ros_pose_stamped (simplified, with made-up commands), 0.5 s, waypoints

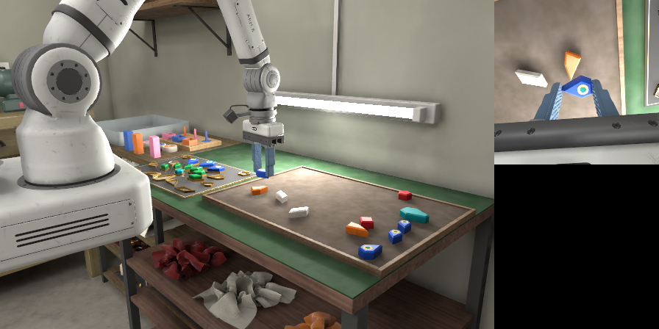R 515 65 68, 1 0 -100, -1 100 0, 41. Base. Camera -53 -733 355, 53 81 -27, 83 -55 -3
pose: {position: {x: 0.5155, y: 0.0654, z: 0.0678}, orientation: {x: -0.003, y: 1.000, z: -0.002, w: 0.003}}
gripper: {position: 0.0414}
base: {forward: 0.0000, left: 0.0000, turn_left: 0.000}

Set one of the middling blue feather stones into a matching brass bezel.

pose: {position: {x: 0.4790, y: 0.2725, z: 0.0679}, orientation: {x: 0.124, y: 0.992, z: 0.000, w: -0.001}}
gripper: {position: 0.0319}
base: {forward: 0.0001, left: 0.0000, turn_left: 0.000}
